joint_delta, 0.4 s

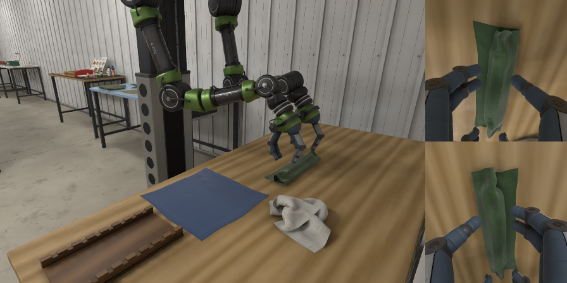R joints -22 13 92 -16 -64 -157, 593 -52 930, 5 0 -100, -100 0 -5, 41, tips 0 -29 145, 12 28 147, -12 28 147. L joints -17 11 95 -14 -64 -160, 593 90 931, 6 0 -100, 100 1 6, 40, tips 0 30 145, 12 -28 146, -12 -28 146. Torso joints 718. Base. Camera 980 -808 1279, -65 68 -34, 73 69 -1

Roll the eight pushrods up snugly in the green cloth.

R496525477511468499501t500500500i500500500m500501500 L496524479513468494499t500500500i500500500m500499500 B500500500
